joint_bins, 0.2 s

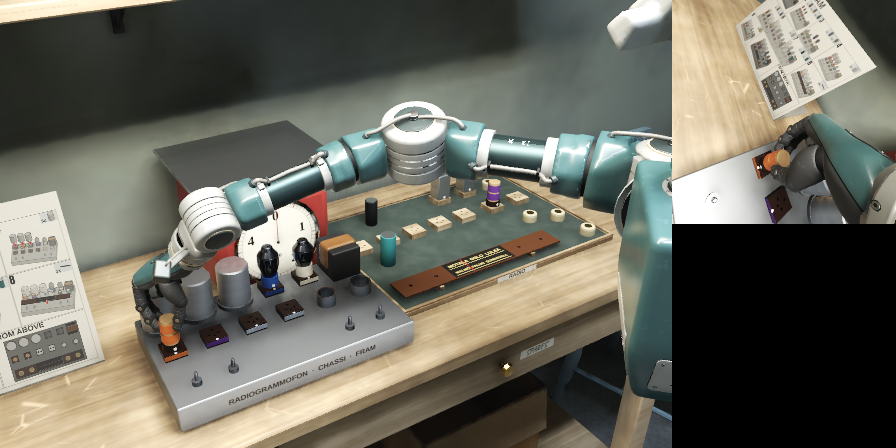R joints 93 10 -109 51 72 -55 57, 761 -25 116, -1 -3 -100, 100 -9 -1, 19, tips 16 26 124, 24 60 125, 6 61 125, -10 43 56, -22 41 51. Torso joints 728. Base. Camera 234 736 779, 26 -83 -49, -96 -28 -3

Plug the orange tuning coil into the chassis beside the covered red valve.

128 128 128 128 128 128 128 54 128 124 129 129 131 129 128 130 128 128 128 128 128 128 128 128 128 128 128
